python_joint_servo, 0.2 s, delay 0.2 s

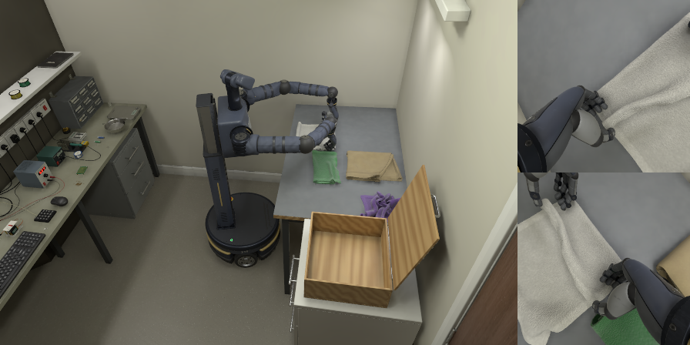R joints 92 15 -102 72 102 -65 47, 557 19 35, -55 15 -82, 83 26 -50, 40, tips 15 19 124, 21 74 125, 4 76 124, -12 75 121, -28 77 109. L joints 85 28 -86 53 85 -86 9, 630 248 34, -55 15 -82, -79 22 57, 40, tips 15 -20 124, 21 -75 125, 4 -76 125, -12 -74 121, -28 -76 109. Torso joints 587. Base. Camera 105 -1837 1517, 2 75 -67, 99 -8 -7
right.servo_j([1.611, 0.269, -1.781, 1.262, 1.784, -1.129, 0.818])
right.gripper.move(0.040)
right.move_thumb(0.015, 0.019, 0.124)
right.move_index(0.021, 0.074, 0.125)
right.move_middle(0.004, 0.076, 0.124)
right.move_ring(-0.012, 0.075, 0.121)
right.move_little(-0.028, 0.077, 0.109)
left.servo_j([1.482, 0.497, -1.501, 0.922, 1.487, -1.506, 0.151])
left.gripper.move(0.040)
left.move_thumb(0.015, -0.020, 0.124)
left.move_index(0.021, -0.075, 0.125)
left.move_middle(0.004, -0.076, 0.125)
left.move_ring(-0.012, -0.074, 0.121)
left.move_little(-0.028, -0.076, 0.109)
torso.move(0.587)
base.move(0.000, 0.000, 0.000)

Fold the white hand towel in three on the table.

right.servo_j([1.605, 0.266, -1.780, 1.252, 1.786, -1.127, 0.808])
right.gripper.move(0.043)
right.move_middle(0.003, 0.079, 0.127)
right.move_ring(-0.013, 0.079, 0.122)
right.move_little(-0.028, 0.076, 0.109)
left.servo_j([1.481, 0.492, -1.501, 0.912, 1.487, -1.506, 0.145])
left.gripper.move(0.026)
left.move_thumb(0.016, -0.029, 0.124)
left.move_index(0.021, -0.070, 0.124)
left.move_middle(0.004, -0.073, 0.125)
left.move_ring(-0.012, -0.069, 0.121)
left.move_little(-0.028, -0.071, 0.109)
